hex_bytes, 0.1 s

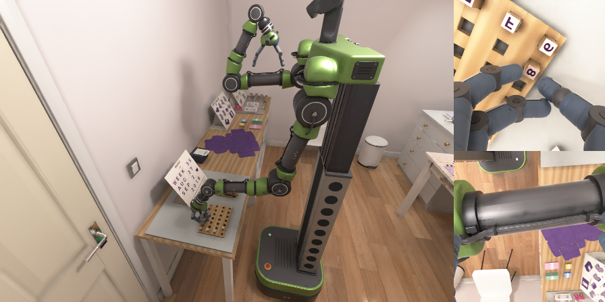R 208 244 1182, 0 100 0, -98 0 22, 126, tips 0 -75 146, 12 74 147, -12 74 147. L -172 970 767, 5 100 -1, -98 5 -20, 0, tips 0 16 146, 12 -15 146, -12 12 128. Base. Camera 1831, -2 56 83, 100 3 0

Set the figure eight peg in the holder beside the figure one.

8008008008008008000008008008008008008008008008007F980184B800800800FFF800800800800800800800800800800800800
